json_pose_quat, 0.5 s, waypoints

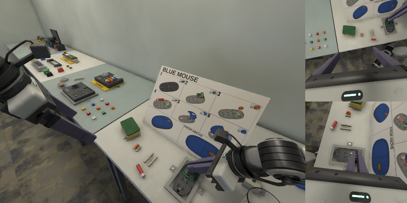R 396 -129 878, 36 42 -83, 76 -65 0, 9. L 416 223 1054, 31 -29 -91, -68 -73 0, 128. Base. Camera 158 3 1329, 81 3 -59, 3 -100 0
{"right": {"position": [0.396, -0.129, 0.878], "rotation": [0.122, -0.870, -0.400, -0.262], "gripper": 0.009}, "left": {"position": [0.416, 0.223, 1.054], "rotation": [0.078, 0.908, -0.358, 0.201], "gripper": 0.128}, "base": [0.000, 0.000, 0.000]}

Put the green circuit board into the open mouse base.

{"right": {"position": [0.396, -0.129, 0.874], "rotation": [0.122, -0.869, -0.400, -0.263], "gripper": 0.024}}
